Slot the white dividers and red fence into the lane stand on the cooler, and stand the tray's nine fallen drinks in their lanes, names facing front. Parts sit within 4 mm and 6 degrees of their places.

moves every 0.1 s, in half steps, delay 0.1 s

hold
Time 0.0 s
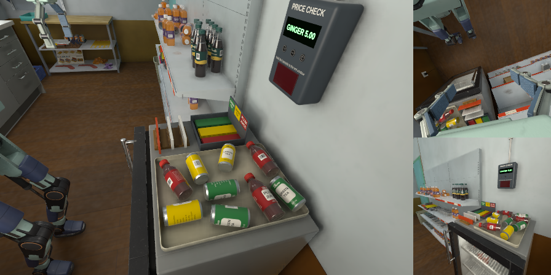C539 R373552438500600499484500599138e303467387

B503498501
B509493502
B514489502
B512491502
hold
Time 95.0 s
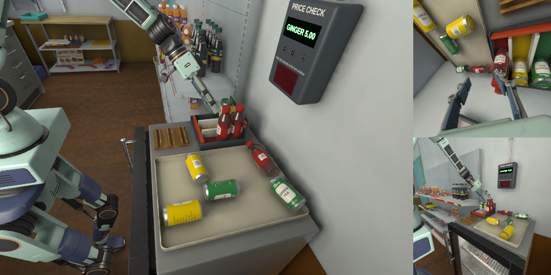C539 R512585392559575470476551583066e406479386

R559512432455450526500
R561516432459452526500
R561520432461454527500
R563522434463454527500
R565524434463452527500
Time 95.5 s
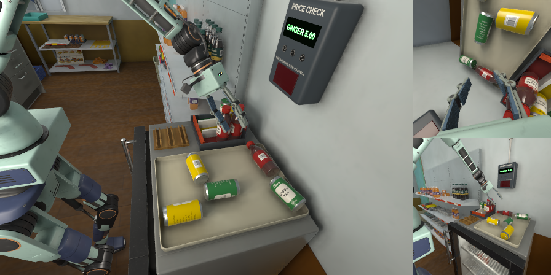C539 R529590373553578466432563538066e423485379

R565524434465454527500
R567528434465454527500
R569532435467454527500
R569534435467454527500
R568536437469454525500
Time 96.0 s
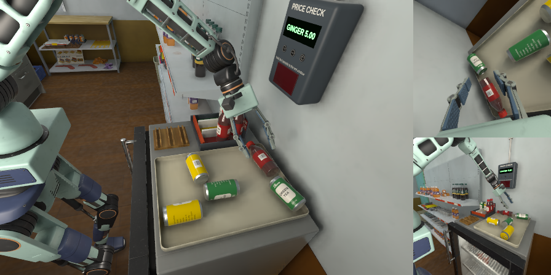C539 R547599355547580462412544485066e440497367

R564538442471458523500
R556536450475464521500
R545532464481472517500
R533528475488480512500
R518522489492488504500
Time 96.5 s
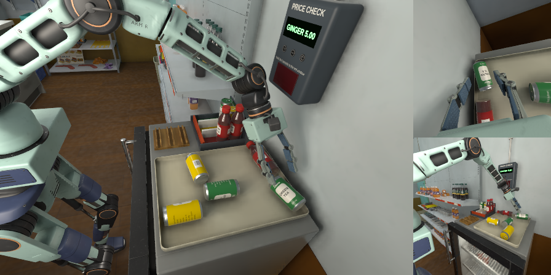C539 R561608343543581460415521452066e453513359

R508516494496494500500
R504510500
R502506500
hold
hold
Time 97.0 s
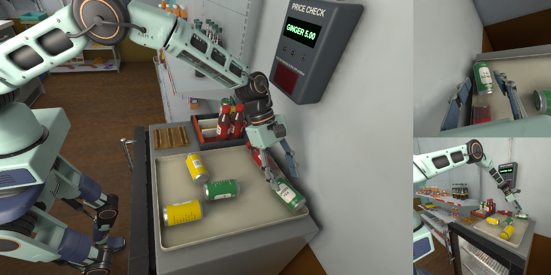C539 R562611343544580459416520449066e454516359

hold
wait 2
R504520502
R510542504500502500500
R512552506
R510546506
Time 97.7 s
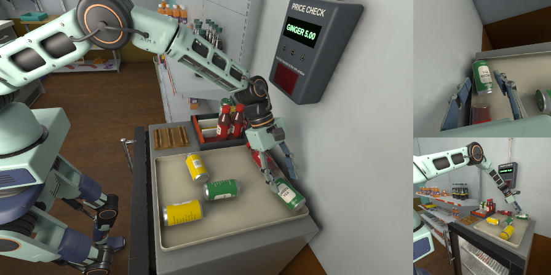C539 R564617343543580459416520450066e456521360

R506534504
R504524504
R502514502
R502508500500500500479
hold
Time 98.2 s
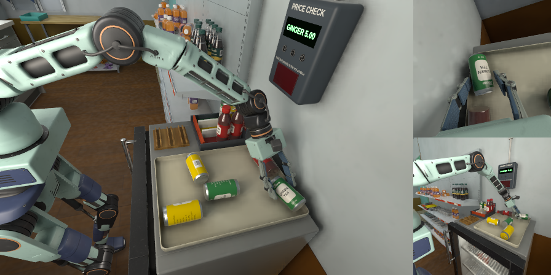C539 R565624344543580459416520450066e458526361

R500500500
hold
hold
hold
R498496500
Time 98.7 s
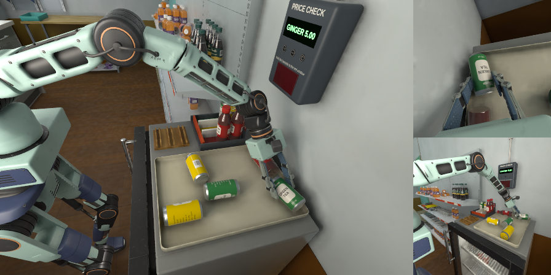C539 R565624344543580459416520450052e458526361

R492478500502500500500
R486458501508502498500
R472448509524508493500
R457454516540516492500
R449458522550520492500
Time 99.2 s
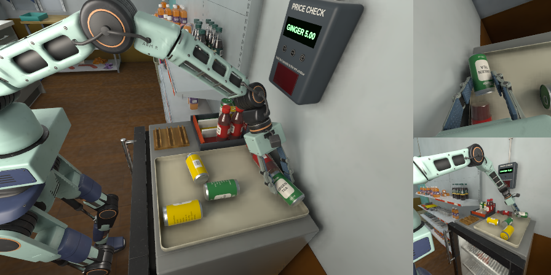C539 R560616346545583468415529456052e452512355

R443462528558522492500
R441466530562524494500
R441468530562524496500
R443474532564524500500
R443478534564524502500
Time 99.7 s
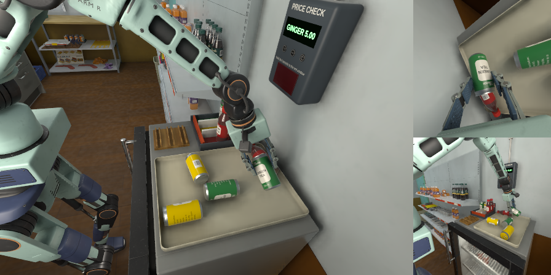C539 R544608353547588506412547499052e438497333

R443482532566524505500
R441486532566522509500
R441490534568520513500
R445496534566520513500
R449504530561516514500
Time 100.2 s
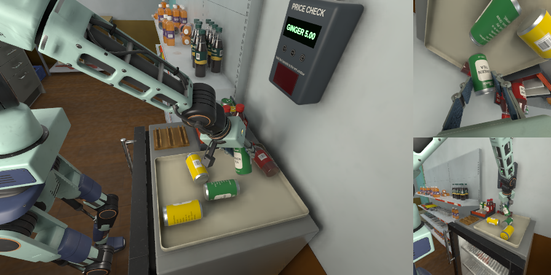C539 R528605363546576546414527542052e426505300

R455514526554512514500
R467522521540508512500
R479526513526506507500
R490524508514502505500
R496518504
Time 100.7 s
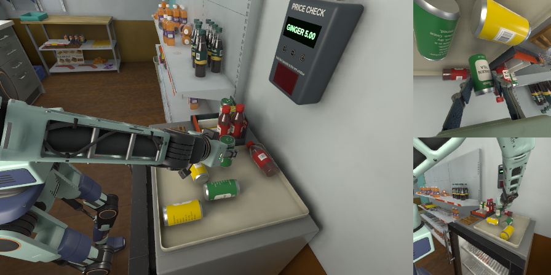C539 R518610369545559567417499556052e422525283

R500512500
hold
R500502498
hold
hold
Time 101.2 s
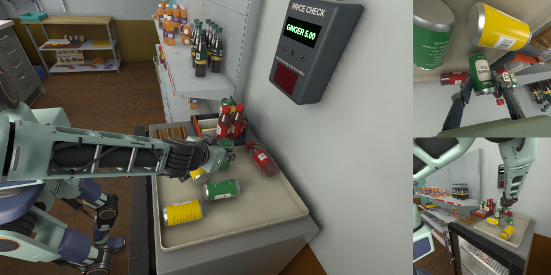C539 R518613369544558568417499556052e422526283

hold
hold
R498506500502500498500
R498514500504502498500
R498514500
R500508500
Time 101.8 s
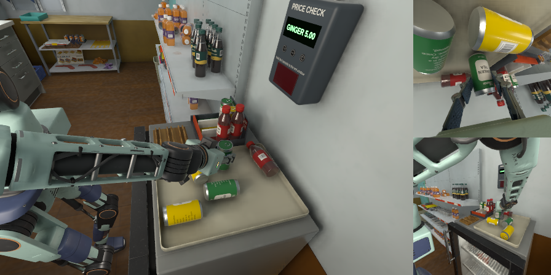C539 R518615369545557569417498556052e422530281

R500504500
R500504500500498500514
hold
hold
hold
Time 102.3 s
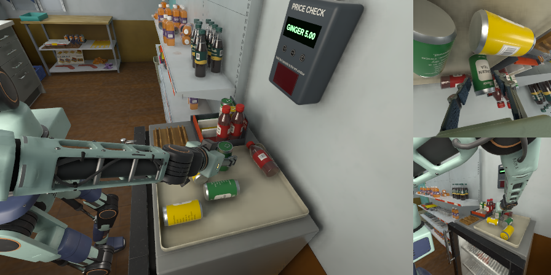C539 R518616369545557569417498555067e422531281

R500498500498502500500
R500492502490504506500
R500486504481506513500
R500482504471512523500e528368603
R502480504463520529500e530348651
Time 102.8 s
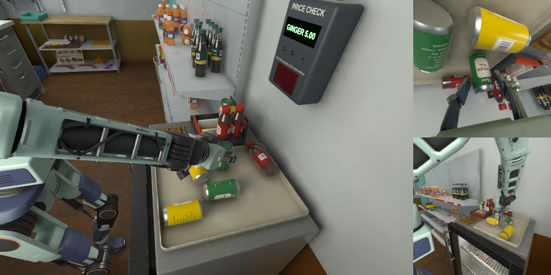C539 R518614369542569558420498560067e426513293

R504480506461526533500e527360683
R506480504463528533500e521398679
R506484502469524527500e515440641
R504490500477520521500e512472601
R502498500485514515500e510490564
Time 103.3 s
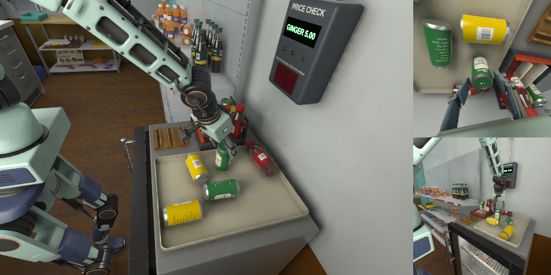C539 R519609370530592526436500577067e432490332

R500500500492510510500
R500500498496506506500
hold
R500500502498500500500
R500500502498500500500
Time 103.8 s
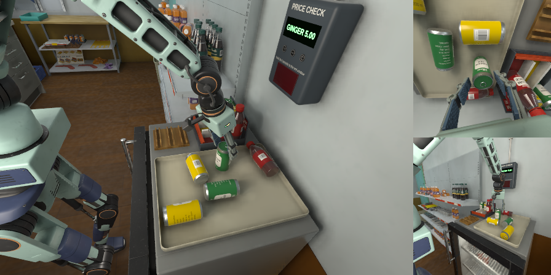C539 R520609370527594520440500580067e433490338

hold
hold
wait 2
R500502500500502500500
R498504500500504500478
R498502500500504500500
